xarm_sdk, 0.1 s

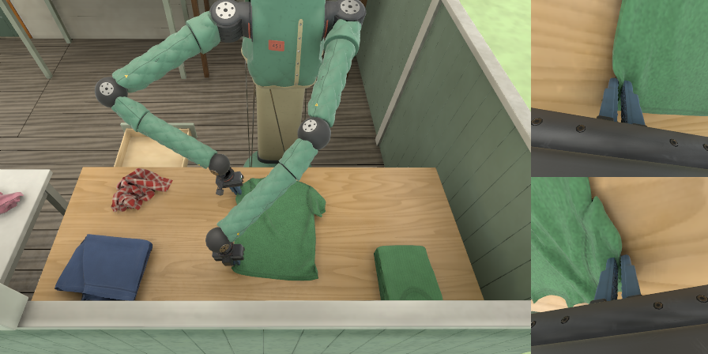R 568 -226 836, 2 30 -95, -7 -95 -30, 7. L 896 -223 835, 1 23 -97, 6 97 23, 7. Base. Camera 1387 -121 2116, -57 1 -82, 2 100 1
right.set_servo_cartesian([567.6, -226.4, 835.7, -162.3, 0.1, -4.1])
right.set_gripper_position(55)
left.set_servo_cartesian([896.3, -222.7, 834.8, 166.6, -0.1, 176.3])
left.set_gripper_position(51)
base.move(0.0, 0.0, 0.0)

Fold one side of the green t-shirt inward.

right.set_servo_cartesian([568.0, -223.2, 833.2, -162.2, 0.2, -4.1])
right.set_gripper_position(16)
left.set_servo_cartesian([897.6, -218.5, 831.2, 165.8, -0.1, 176.2])
left.set_gripper_position(59)
base.move(0.0, 0.1, 0.0)
